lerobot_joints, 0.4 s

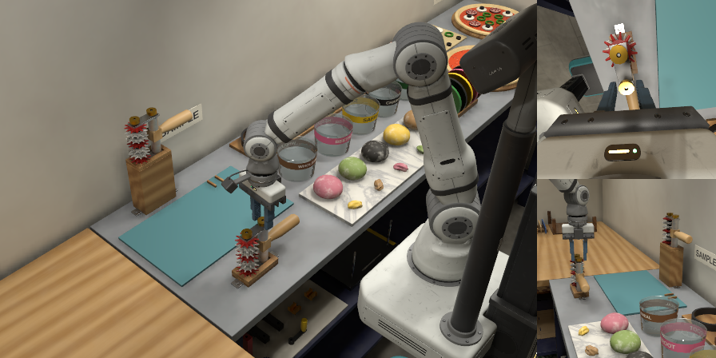R joints -37 14 119 1 48 -47, 402 260 149, -1 0 -100, 99 -11 -1, 33. Torso joints 524. Base. Camera -379 1094 1190, 53 -58 -63, -74 -68 0
{"j1.pos": -37.0, "j2.pos": 13.8, "j3.pos": 118.6, "j4.pos": 0.6, "j5.pos": 48.1, "j6.pos": -46.9, "grip.pos": 30, "t1.pos": 524.4, "forward.pos": 0.0, "left.pos": 0.0, "turn_left.pos": 0.0}

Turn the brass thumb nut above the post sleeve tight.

{"j1.pos": -37.2, "j2.pos": 13.7, "j3.pos": 118.7, "j4.pos": 0.1, "j5.pos": 48.0, "j6.pos": -99.8, "grip.pos": 30, "t1.pos": 524.4, "forward.pos": 0.1, "left.pos": 0.0, "turn_left.pos": 0.0}
